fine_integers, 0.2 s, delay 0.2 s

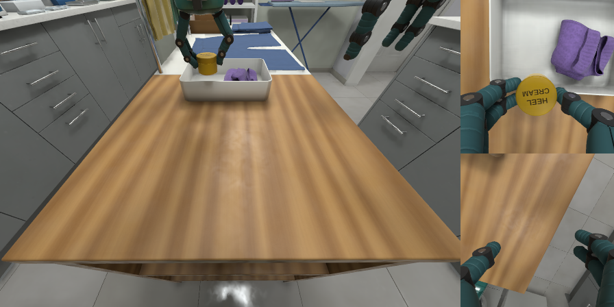R 491 -243 166, 5 0 -100, 44 -90 2, 95, tips 0 -57 146, 12 56 146, -12 56 147. L 605 56 110, 20 0 -98, 1 -100 1, 40, tips 0 29 145, 12 -28 146, -12 -29 146. Base. Head 0 48. Camera 187 0 232, 67 0 -74, 0 -100 0
49078,-24254,16564,30466,7102,749,9549,0,-5694,14565,1151,5565,14639,-1152,5565,14651,60470,5587,10974,31194,233,3172,3983,0,2881,14518,1152,-2771,14623,-1151,-2852,14643,0,0,0,2,8387

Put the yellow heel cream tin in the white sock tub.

49106,-24271,16505,30477,7106,741,9552,0,-5632,14560,1152,5553,14669,-1152,5554,14682,63230,5683,5878,31199,239,3180,2485,0,1200,14027,1151,-1594,14325,-1152,-1380,14259,3,-1,0,-2,8382
